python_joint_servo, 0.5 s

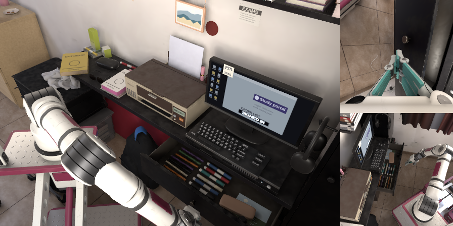R joints 149 71 27 89 19 33 -22, 39 -501 707, 48 -34 -81, 58 -57 58, 0. Torso joints 387. Camera -439 -359 1675, 74 -7 -67, -9 -100 1
arm.servo_j([2.608, 1.232, 0.469, 1.552, 0.323, 0.575, -0.380])
arm.gripper.move(0.000)
torso.move(0.387)

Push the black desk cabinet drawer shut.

arm.servo_j([2.783, 1.481, 0.665, 1.516, 0.370, 0.474, -0.613])
